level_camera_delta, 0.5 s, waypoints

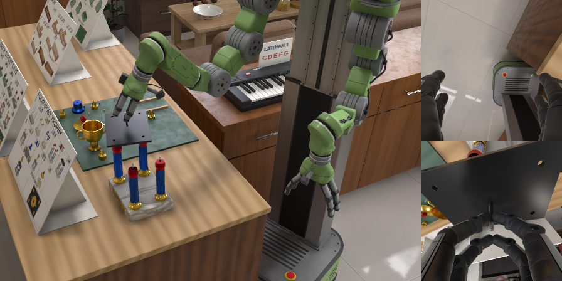R -243 905 1405, -43 90 -2, 0 -2 -100, 0, tips 18 -8 147, 18 8 147, -18 7 146, -18 -4 146. L 346 1048 1196, 0 100 0, -78 0 63, 126, tips 18 74 147, 18 -74 147, -18 -74 147, -18 74 147. Base. Camera 1956, 2 58 82, 100 -4 0

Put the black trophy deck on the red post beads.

R542518438502469510499t500512495i500484492m500487494r500514493 L500500500500500500500 B500500500
